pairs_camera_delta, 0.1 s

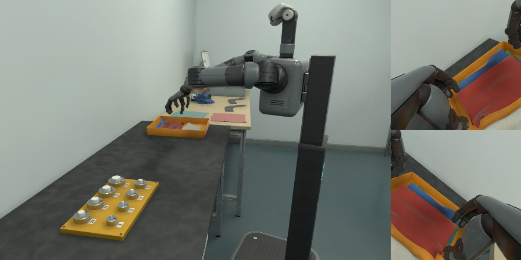R -88 -163 1911, -3 98 21, -100 -4 6, 48, tips 17 15 124, 26 79 125, 6 79 125, -15 79 121. L -115 -112 1729, -1 93 36, 98 8 -19, 49, tips 17 -14 124, 27 -79 124, 6 -80 124, -16 -80 121. Base. Camera 523, 2 -96 -28

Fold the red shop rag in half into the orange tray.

R: position x=+19 y=-8 z=-11 rotation rx=+0.2 ry=+1.2 rz=+1.3 grip=+5 thumb thumb_x=+0 thumb_y=-2 thumb_z=+0 index index_x=+0 index_y=+2 index_z=+0 middle middle_x=+0 middle_y=+2 middle_z=+0 ring ring_x=+0 ring_y=+2 ring_z=+0 | L: position x=+13 y=-4 z=-19 rotation rx=+0.1 ry=+0.8 rz=+0.7 grip=+6 thumb thumb_x=+0 thumb_y=+3 thumb_z=+0 index index_x=+0 index_y=-2 index_z=+0 middle middle_x=+0 middle_y=-2 middle_z=+0 ring ring_x=+0 ring_y=-2 ring_z=+0 | base forward=+0 left=+0 turn_left=+0.0
